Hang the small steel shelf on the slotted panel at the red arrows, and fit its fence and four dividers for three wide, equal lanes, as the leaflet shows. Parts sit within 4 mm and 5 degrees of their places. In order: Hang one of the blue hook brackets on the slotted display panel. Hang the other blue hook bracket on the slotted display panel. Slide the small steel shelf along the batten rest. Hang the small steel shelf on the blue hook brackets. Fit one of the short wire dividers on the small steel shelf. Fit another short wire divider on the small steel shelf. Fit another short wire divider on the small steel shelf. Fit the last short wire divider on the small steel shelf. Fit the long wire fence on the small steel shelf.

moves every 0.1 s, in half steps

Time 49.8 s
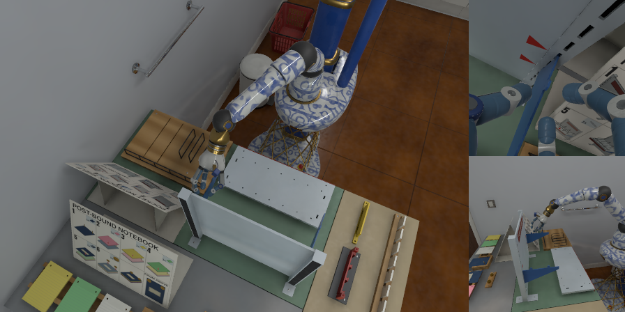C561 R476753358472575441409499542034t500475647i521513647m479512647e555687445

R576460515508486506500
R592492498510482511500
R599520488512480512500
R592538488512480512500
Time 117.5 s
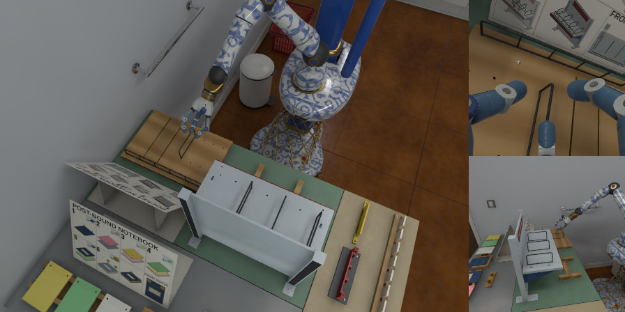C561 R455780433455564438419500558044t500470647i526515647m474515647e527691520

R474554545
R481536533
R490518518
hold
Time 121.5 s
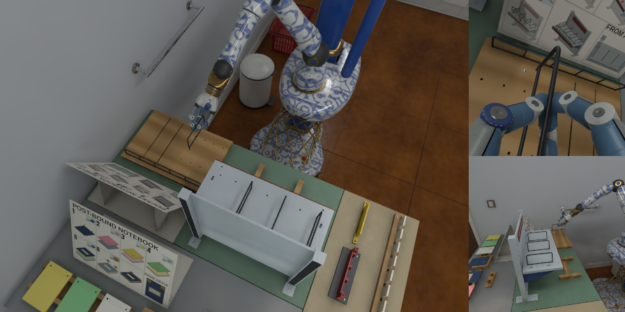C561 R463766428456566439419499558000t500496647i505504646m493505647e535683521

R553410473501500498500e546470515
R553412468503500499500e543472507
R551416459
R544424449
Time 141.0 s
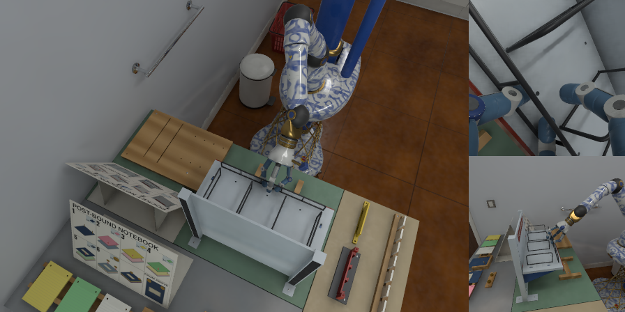C561 R531751358470567432407463505031t500476647i520511647m480512647e553680476

hold
R501498503
R506494516
R513488530e510484526
R519482541
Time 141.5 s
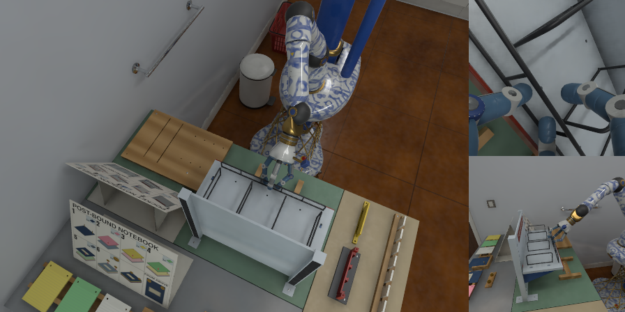C561 R532750361469567432407463505032t500476647i521512647m479512647e554678480

R524480550
R531474564
R537470575
R538468578
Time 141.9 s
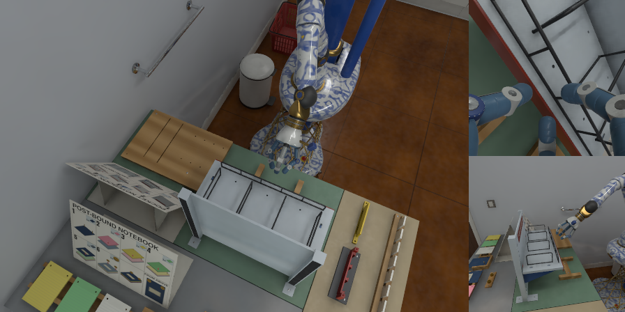C561 R538745372469566432407463505032t500476647i521512647m479512647e565670492

R536472572
R528480556
R519486537
R508494517
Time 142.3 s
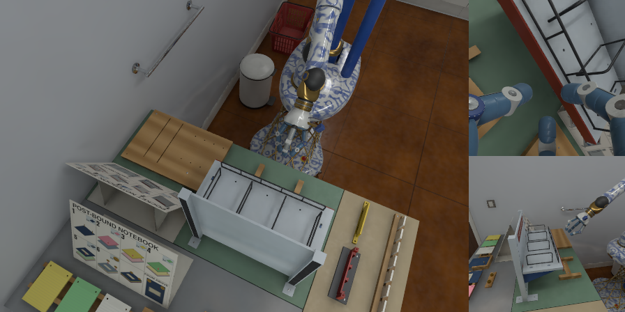C561 R545739387469567432407463505032t500476647i521512647m479512647e584665502

R502498505
hold
hold
Rt500498500i503501500m497501500
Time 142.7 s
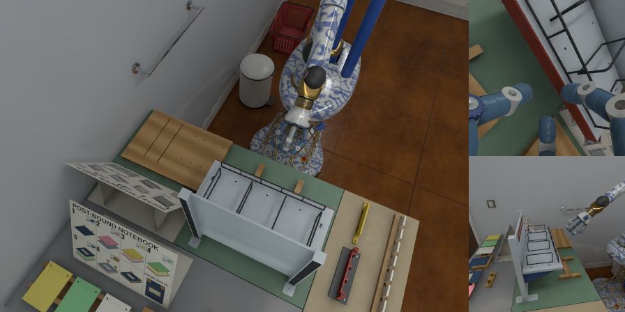C561 R545739388470567432407463505032t500476647i521512647m479512647e586665502

Rt500492500i507504500m492504500
Rt500487500i512507500m488506500
Rt500484500i515509500m486508500
Rt500483500i516509500m485509500
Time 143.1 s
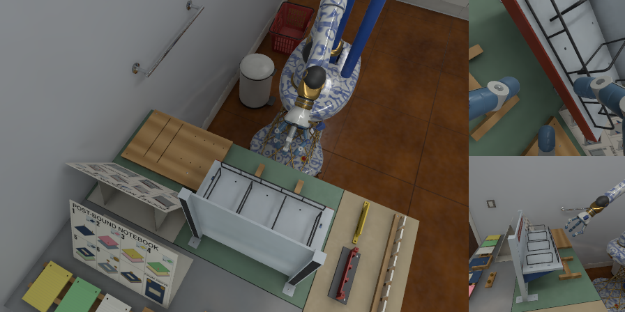C561 R545739388470567432407463505063t500460647i534520647m466519647e585665502

Rt500482500i516509500m484509500
Rt500482500i516509500m484510500
Rt500483499i516509499m484510499
Rt500483499i516509499m484509499
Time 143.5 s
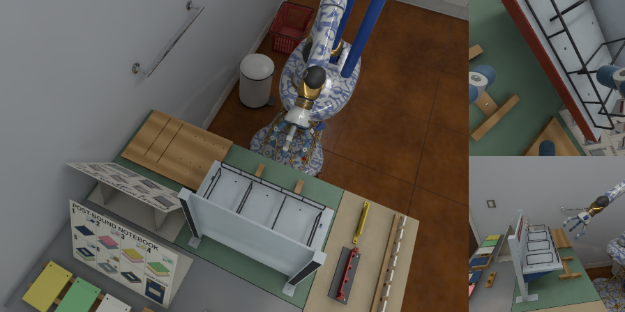C561 R545739388470567432407463505108t500437647i553531647m447531647e585665502

Rt500484500i516509500m484509500
Rt500484500i515509500m485509500
Rt500490500
Rt500494500
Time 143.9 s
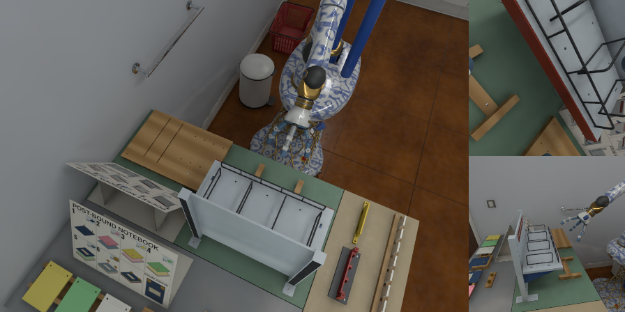C561 R545739388470567432407463505142t500419647i571541647m429541647e585665502

Rt500498500m499500500
hold
hold
hold
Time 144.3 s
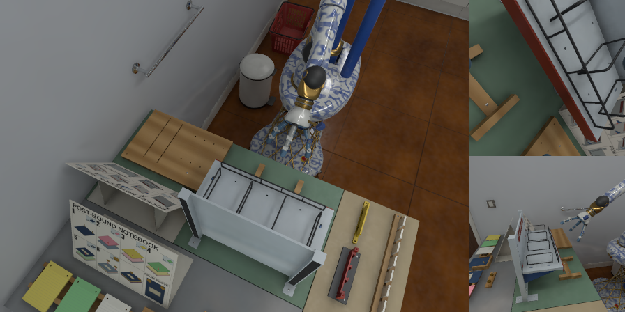C561 R545739388470567432407463505142t500418647i571541647m429541647e585665502

hold
hold
hold
hold
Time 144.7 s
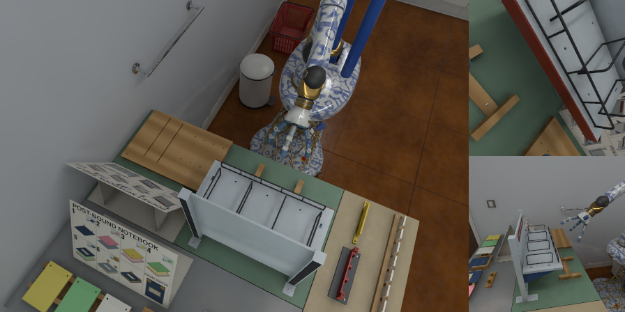C561 R545739388470567432407463505142t500418647i571541647m429541647e585665502

done
